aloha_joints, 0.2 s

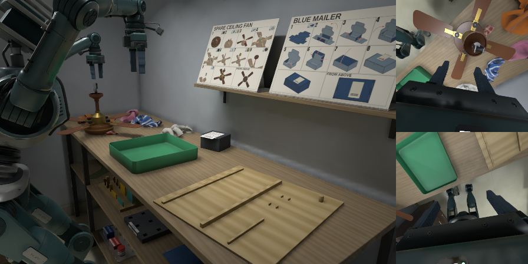R joints 151 20 -121 84 -35 96 -130, 405 -99 423, 0 0 -100, 0 -100 0, 110. L joints 166 74 -143 67 97 -116 -56, 346 611 349, 1 0 -100, 66 75 1, 59. Torso joints 357. Base. Camera 148 -1130 477, 42 87 -26, 90 -43 1
[2.895, 1.289, -2.500, 1.163, 1.685, -2.018, -0.980, 0.54, 2.627, 0.352, -2.107, 1.459, -0.618, 1.668, -2.266, 1.00, 0.357, 0.000, 0.000, 0.000]

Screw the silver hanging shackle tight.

[2.801, 1.257, -2.401, 1.240, 1.748, -2.012, -0.847, 0.55, 2.626, 0.352, -2.108, 1.461, -0.618, 1.665, -2.266, 1.00, 0.358, 0.000, 0.000, 0.000]
